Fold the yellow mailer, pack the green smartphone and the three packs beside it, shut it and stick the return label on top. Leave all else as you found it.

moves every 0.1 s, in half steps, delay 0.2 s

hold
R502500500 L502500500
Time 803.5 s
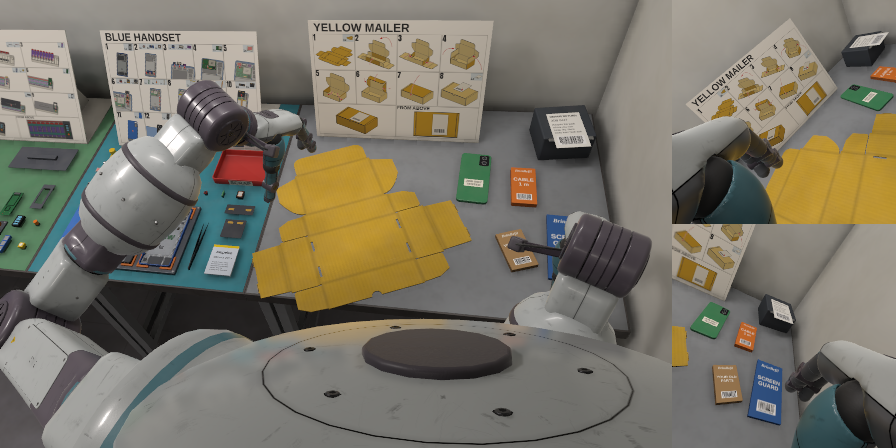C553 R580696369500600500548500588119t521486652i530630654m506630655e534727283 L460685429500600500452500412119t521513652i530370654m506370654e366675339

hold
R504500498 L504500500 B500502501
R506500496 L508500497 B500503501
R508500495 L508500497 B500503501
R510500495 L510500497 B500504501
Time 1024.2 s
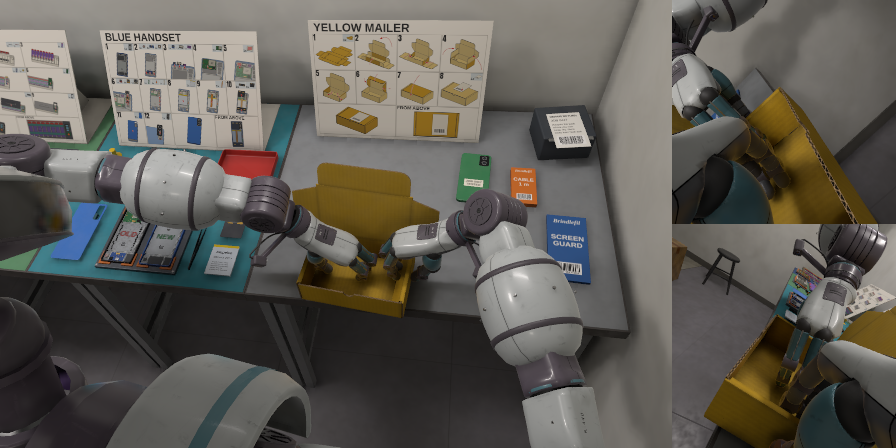C553 R517735396487599504405486527016t522543652i529580654m505580654e561696282 L481738403506598517403502522046t522471652i530405654m506406654e344658410

Rt502518494i500486496m501493498
hold
R498506496500500504500t503520493 Li500498500
R500506496503500510500t503521492i500485495
R502506498503500512500 Li500498500
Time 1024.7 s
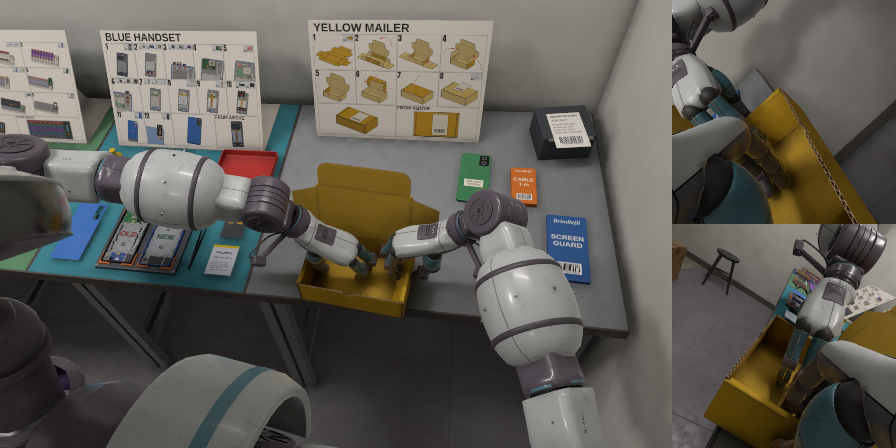C553 R517735396486599504405486527015t522543652i530579654m506579654e561697282 L481738403506598517403502523057t521481653i530404655m506403655e343658410

R502504498503500514500t503522492i500484495m500492497 Li500498500
R502504498503500514500
R502502498503500514500t503523491i499483494
R500502500503500510500t503523491i499481493m500491496
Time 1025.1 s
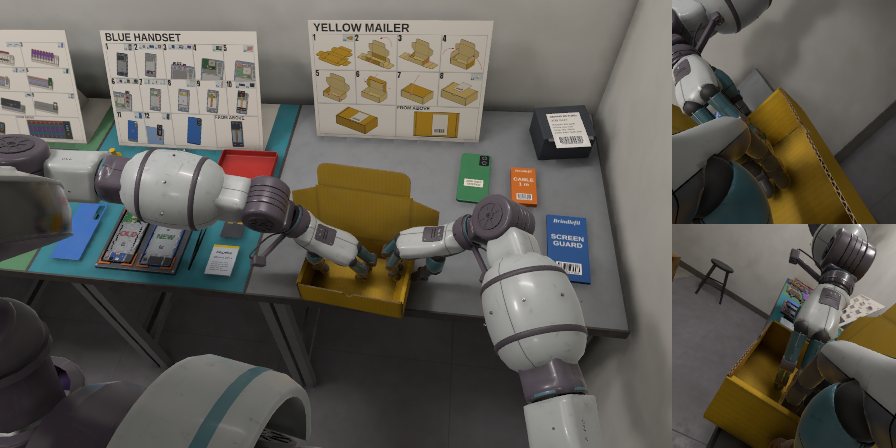C553 R517735396478597507406477526014t522545651i530579654m506580654e560698279 L481738403506598517403502523058t521482653i530403655m506403655e343658410

hold
Rt503524490i500481493m500491496
hold
Rt504525490i499482494m501492497
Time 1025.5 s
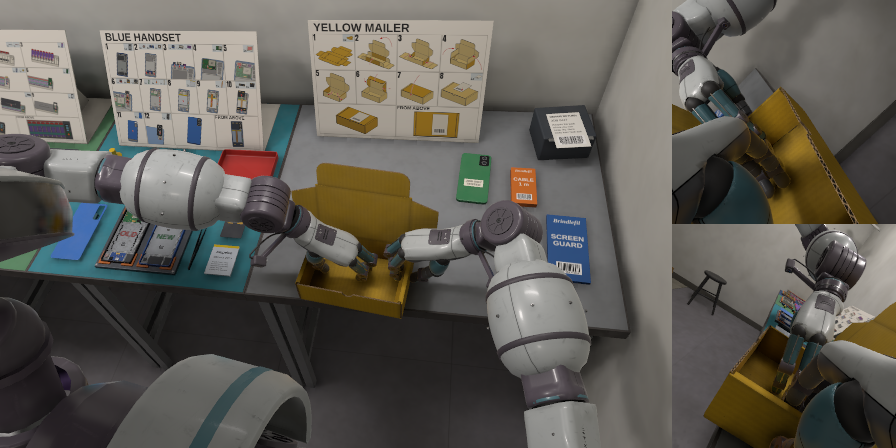C553 R518735396473596508408471526010t522547651i530577654m506578653e559699279 L481738403506598517403502523059t521482653i530403655m506403655e343658410

hold
Rt504526489i499483494m501493498
Rt504526489i500482493m500492498
hold
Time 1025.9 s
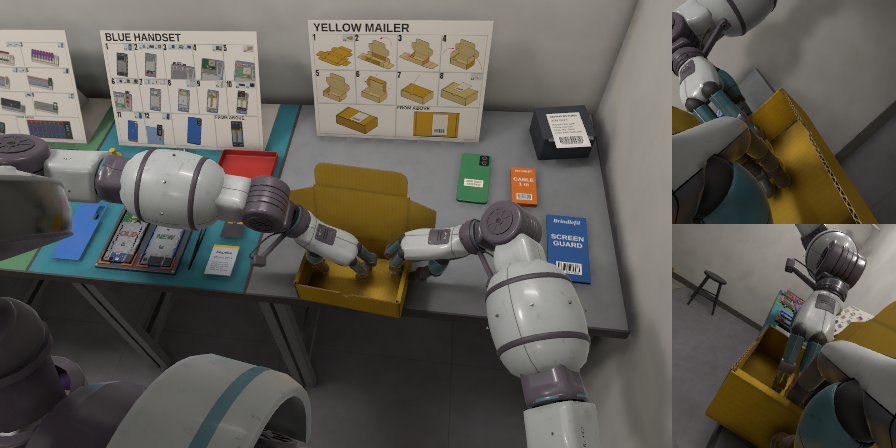C553 R517735396473596508408471526004t522550650i529573653m506575653e559699279 L481738403506598517403502523058t521482653i530403654m506403655e343658410

Rt504526488i500480492m500491496
R500500500498500500500 L500498500
R498500500497498490500 L498468498
R496502500494498480500 L496436494498496500500t500498500i500501500m500502500
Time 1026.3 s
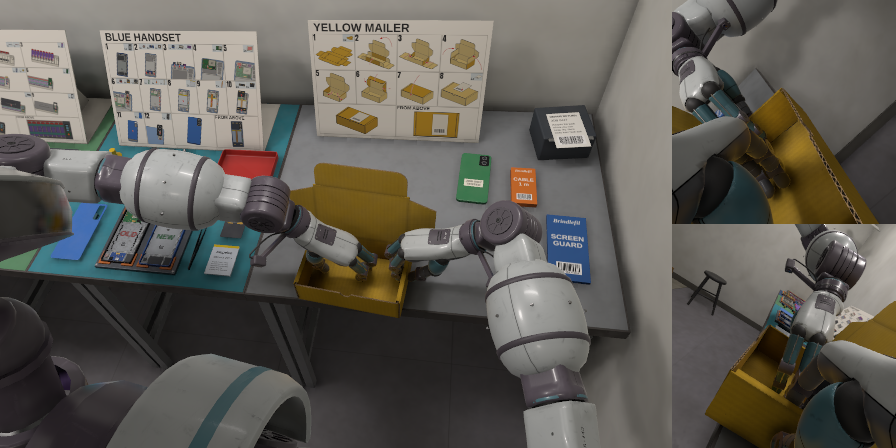C553 R517735396473596508408471526004t522550651i530574653m506574653e559699279 L481738403506598517403502523058t521482653i530403655m506403655e343658410

R494502501494500476500 L493426491496490500500t500495500i500506500m500506500
R494504501494500474500 L493438489494482501500t500491500i500509500m500509500e488478503
R494504501492498475500 L493448487490474501500t500489500i500511500m500510500
R496506504492498477500 L495456484488468499500t500489500i500511500m500511500
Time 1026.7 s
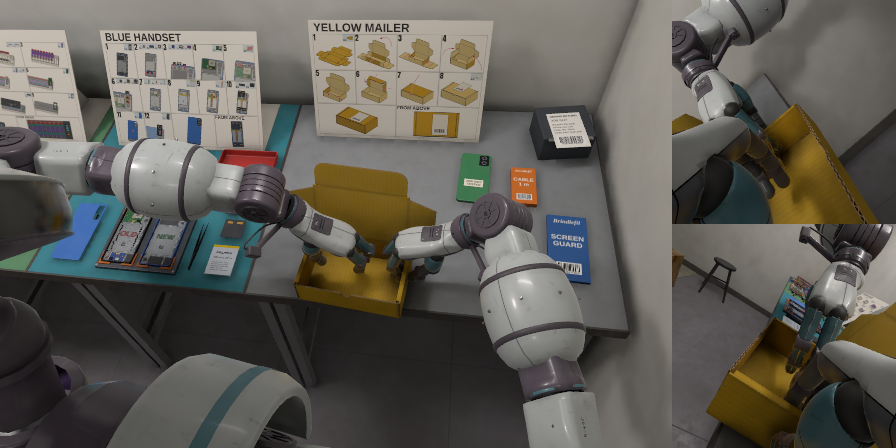C553 R517735396486599504405486526003t523550651i530573653m506574653e561696282 L480726401505599515402502517052t521479653i530405655m506407655e341653411

R500506524497496484500 L501466488488466499500t500490500i500505500m500506500
R506506546499494494500t503528488m500493498 L509474491490466499500t500497500i500505500m500505500
R509508555500494500500 L522486498492466497500t500497500i500504500
R509508557500494500500 L532496503492464495500t500498499i500503499m500502499
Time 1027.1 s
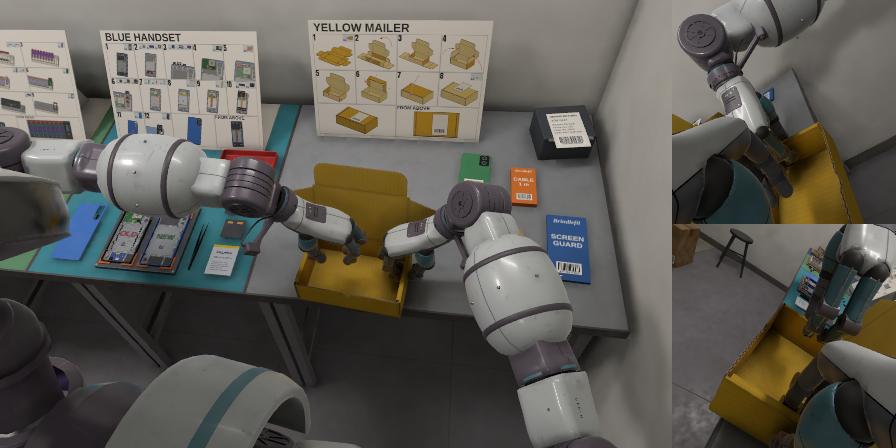C553 R517735399500600500403500524003t523549651i530572653m506573652e561695291 L479716398503600508400504493028t521466653i530416655m506418655e339655410

R509508557500492498500 L537500505494464495500t501489497i500507498m500505498e534534497
R509508557500492498500 L537502505494466495500t500499500i500501500m500501500e536532497
R507508558500494500500 L539500505494466495500t500497500i500502500m500501500e540536495
R507508554500496500500 L539502505494464495500t500493499i500505499m500502500e542538492
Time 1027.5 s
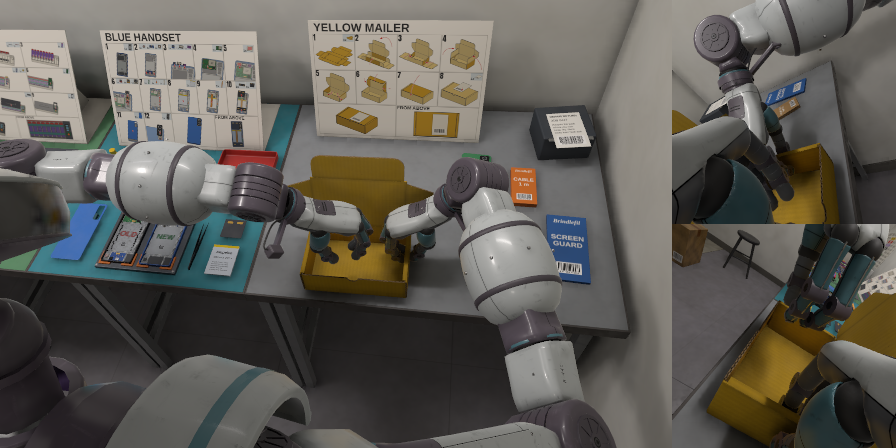C553 R519735411500600500402500519003t522549651i530572653m506574653e557694304 L486715398505600502406506466017t522460652i530423653m506422653e346663409

R505508534 L541504505494464495500t500503501i500498501m500498501e543536490
L540504503496466494500e547536490
L542504500497466494500e553536489
Rt505529486i499482493 L548510498500468496500m500499500
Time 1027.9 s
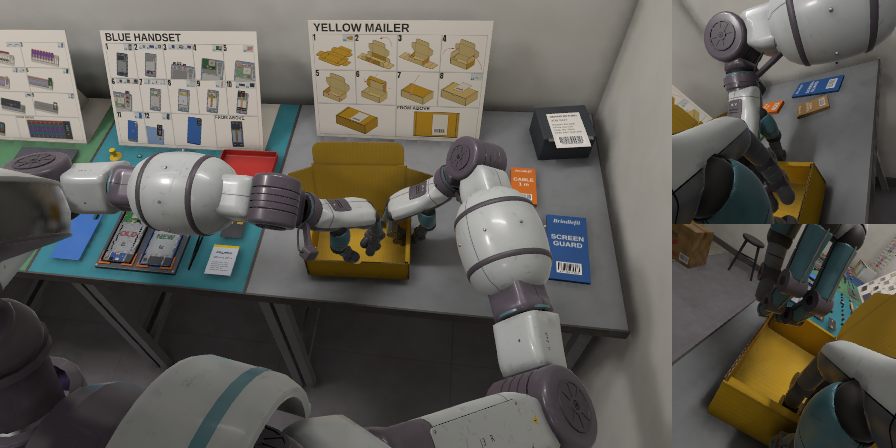C553 R520735420500600500401500516003t522549651i530572653m506574653e555693311 L494715399509600498419506442016t522459652i530423654m506422654e356670408

R500508500500498500500 L556514497502468496500
L560518493504468496500
L562520493506470497500e584532479
L557518491508472497500e583524481
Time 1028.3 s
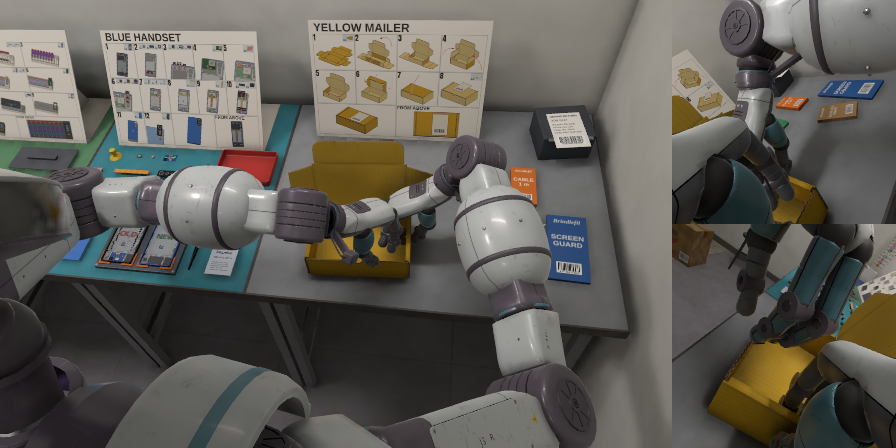C553 R520735420500600500401500515003t522549651i531572653m506574653e555693311 L505718398514599499436508423023t521464653i530420655m506420655e370679404

L538512495506482499500
hold
R500508500
hold
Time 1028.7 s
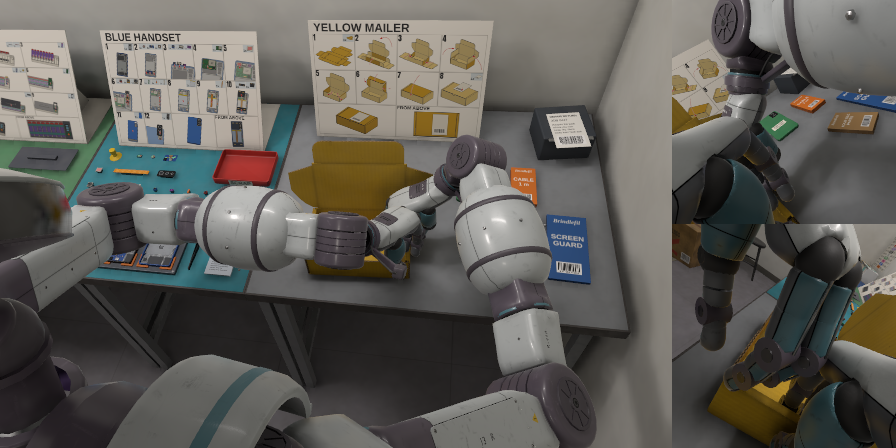C553 R520735420500600500401500515003t522549651i531572653m506574653e555694311 L515720397515599504450511414023t522464653i530420655m506420655e382683401

hold
hold
hold
L502502502
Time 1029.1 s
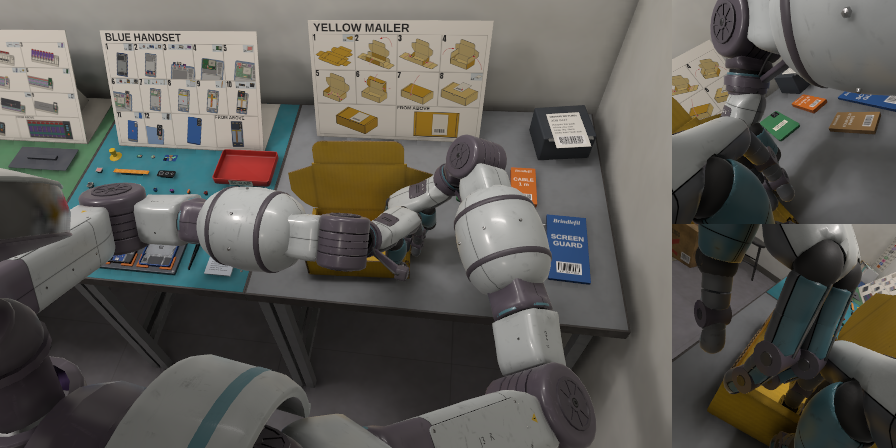C553 R520735420500600500401500515003t523549651i531572653m506574653e555693311 L515720397515599505450512414023t522464653i530420655m506420655e382683401

hold
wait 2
L500510502
L500518504
L500522504
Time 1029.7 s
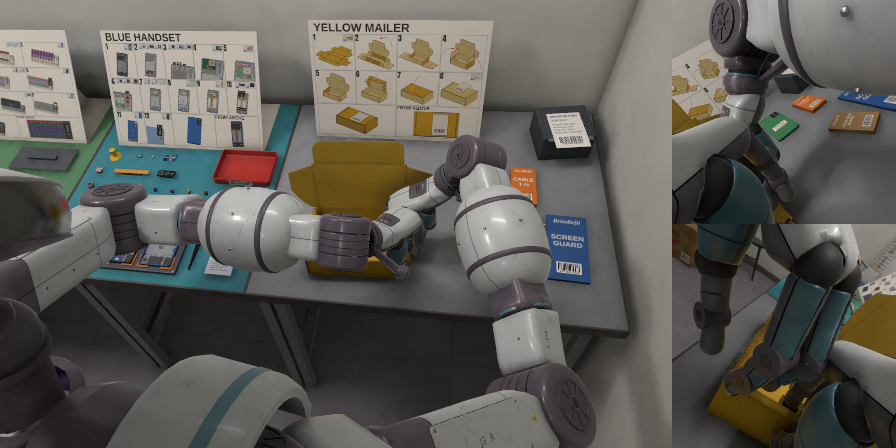C553 R520735420500600500401500515003t523549651i531572653m506574653e555693311 L515721397515599505450512414023t522464653i530420655m506420655e382683401

L502520502
L502522500
L500528500
L500534500
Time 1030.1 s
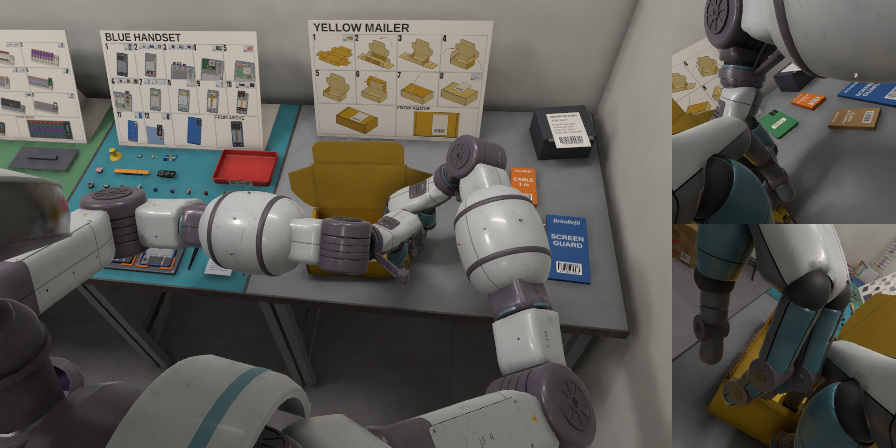C553 R520735420500600500401500515003t522549651i531572653m506574653e555693311 L515724398515599506450513414023t522464653i530420655m506421653e382684400

L500540498m500498503
L500546496e493512493
L498550496
L498550496m499496507
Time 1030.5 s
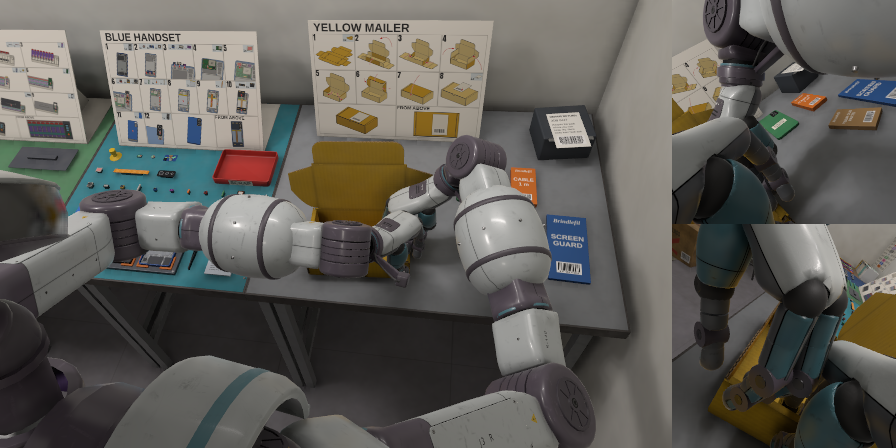C553 R520735420500600500401500515003t522550651i531573653m505575653e555693311 L516725399516598508450515415022t522464653i530420655m506423650e381685399

Lm499495509
Lm499494510
Lm499493510
Rt505525488i499483493m501493497 Lm499492510
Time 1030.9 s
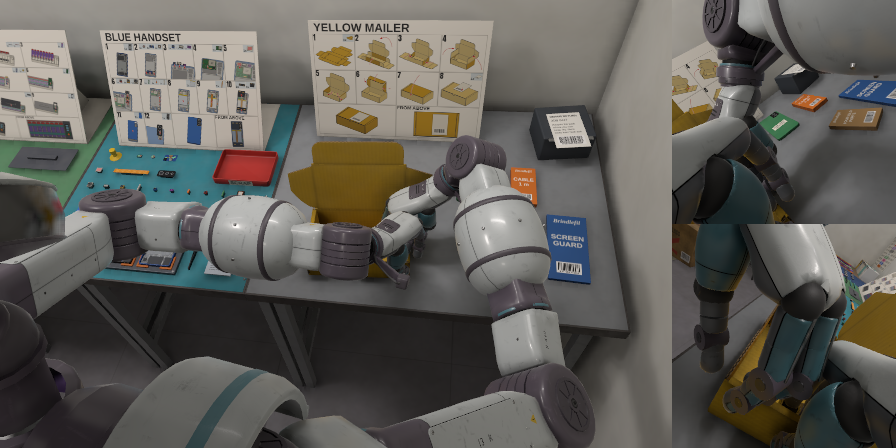C553 R520735420500600500401500515003t522550651i531573653m505575653e554693311 L516725399516598509450516415022t522464653i530420655m506424650e382685400

Rt504519492i499487495m501495498 L497552494
Rt504514495i499491497m501497499 L498556496m499491510
Rt503511497i499493498m500498500 Lm499490510
Rt503509497i499494498m500499500 L496558494
Rt503507498i499496499 L496560494m500489510
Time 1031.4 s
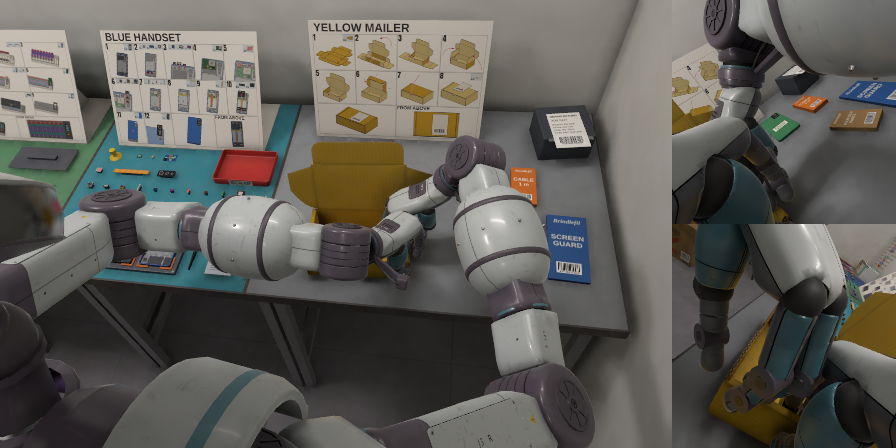C553 R520735420500600500401500515005t522549651i530573654m506575654e554693311 L516725399516598509450516415021t522464653i530420655m506424651e382685400

Rt503506498m500499500 L498560496
Ri500497499m499500500 Lm500489510
Rt503505498
Ri500498500 Lm499488510
Rm501500500
Rt503509498i500495499m501498500 L498560496
Rt504519493i500488496m501495498 L498548496m499487509
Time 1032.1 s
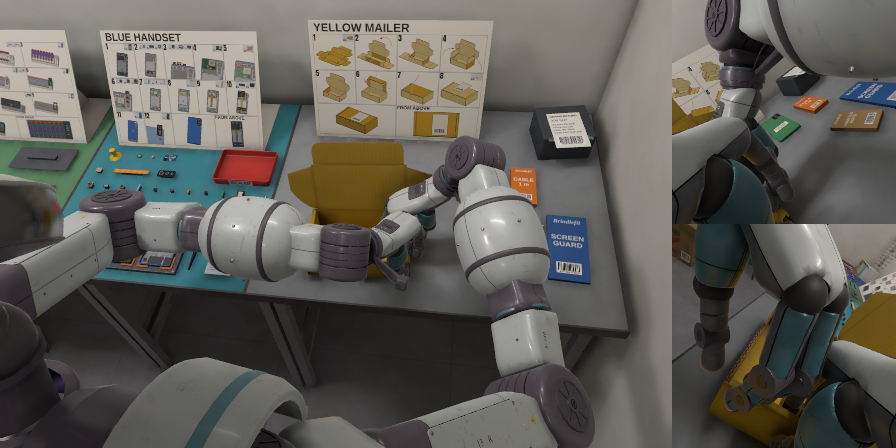C553 R520735419500600500401500515006t522548651i529574654m505576654e554693311 L516724399516598510450517415022t522464653i530420655m506424652e382685399

Rt506530487i500481492m500490496 L498536498
Rt506530486i500481492 L498524500m499487508
Rt504523490i500485494m500493497 L498514500
Rt501507497i500495498m501498499 L488502503e491492507
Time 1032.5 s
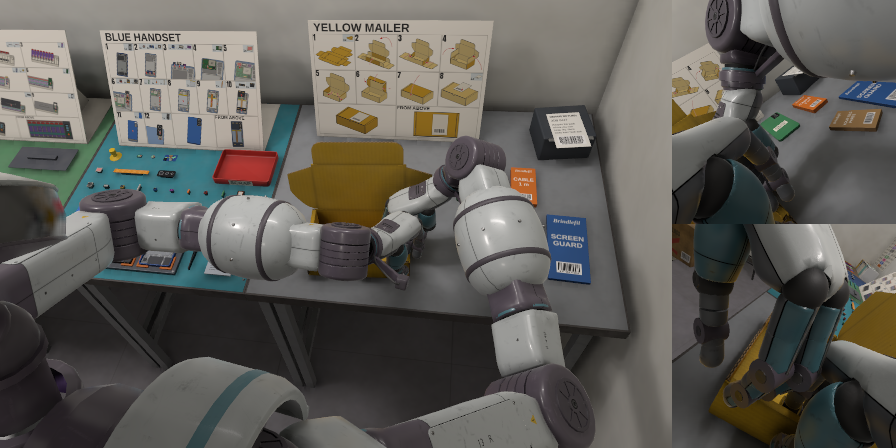C553 R520735420500600500401500515004t522549651i530573654m506574654e555694311 L515724398515598508450515415023t522464653i530420655m506422655e382685400

Rt500499500i499500500m501501500 L477490510494496503500m499488505e481484512
Rt500499500i499501500m500501500 L454484526495492506500m499490503
Rt500499500m500501500 L437482538493488511500m500503497
R502508496500500500500t500499500i500501500m500501500 L422488553495482514500m499505496e455480514
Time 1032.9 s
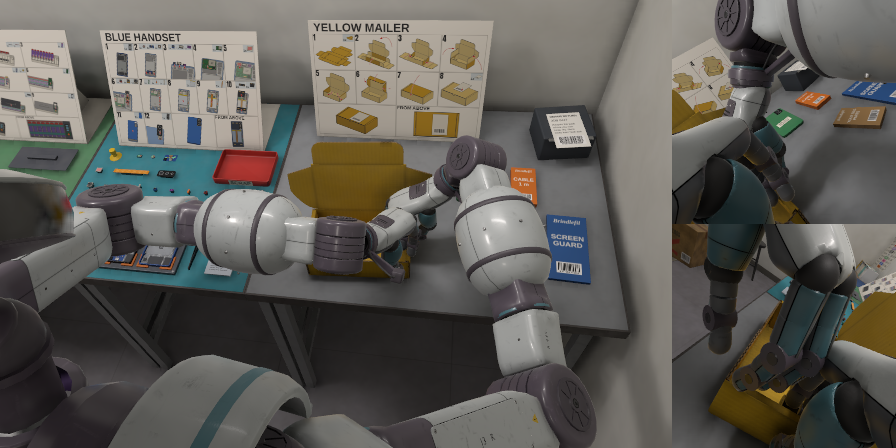C553 R520735420500600500401500516008t522547652i529574654m506576654e555694312 L510721399513599506451511413028t522464653i530420655m506411661e378682402

R505502492504498502500t500497500i500503500m500503500 L417496565495478514500m498502496e453478514
R503476486514492503500t500490501i501508500m500507500 L439520557493482511500m499498498e460490505
R502448482516490501500t500494501i501503500m500502500 L463540541497488508500m500502498
R504438478510496501500t500493501i500504500m500503500 L484558529
